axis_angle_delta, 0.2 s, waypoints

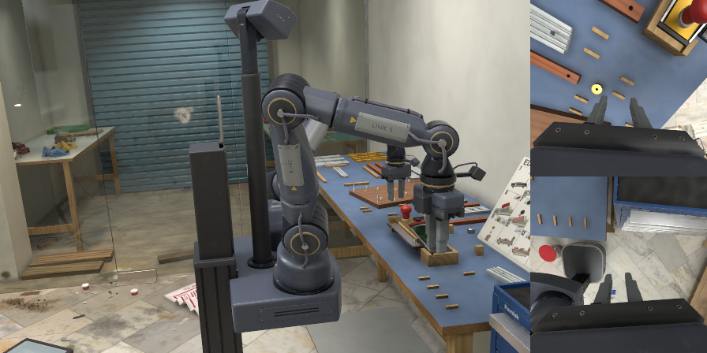R 302 -399 1089, 0 0 -100, 16 -99 0, 23. L 533 431 941, 0 0 -100, -92 -39 0, 41. Base. Camera -147 -1337 1499, 10 97 -24, 99 -12 -6

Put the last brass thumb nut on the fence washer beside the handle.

right position: 0.0 0.0 0.0; rotation: -0.54 0.84 0.03 0.1
left position: 3.8 1.5 -1.4; rotation: 0.07 -0.08 0.99 4.0
base: 0.0 0.0 0.0
